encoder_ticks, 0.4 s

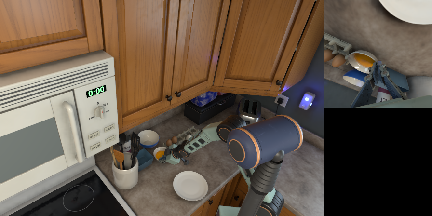R joints -55 35 -7 115 -17 -5 -18, 426 457 47, 40 43 -81, -92 15 -37, 4. Torso joints 416. Camera -571 451 1171, 81 2 -59, 7 -100 6
1419,2445,1972,3352,1854,1986,1841,4,416

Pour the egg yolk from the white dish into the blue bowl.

1476,2375,2039,3341,1835,2068,1830,0,416
